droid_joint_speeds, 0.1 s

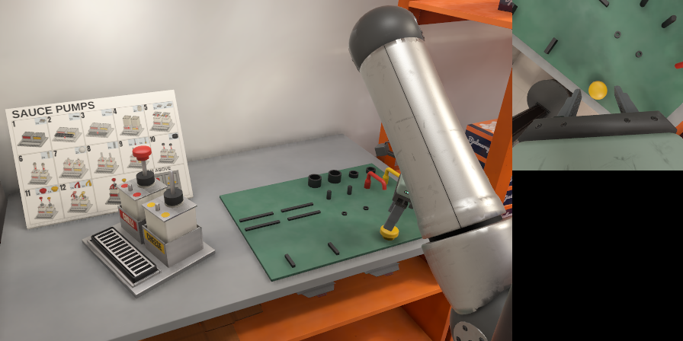R joints -3 46 -47 110 64 54 54, 494 -221 867, 19 19 -96, 71 -71 0, 62. Torso joints 518. Camera -176 382 1458, 81 -32 -48, -37 -93 -1

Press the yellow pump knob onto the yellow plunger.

[0.00, 0.00, 0.00, 0.00, 0.00, 0.00, 0.00, 0.44, 0.000]
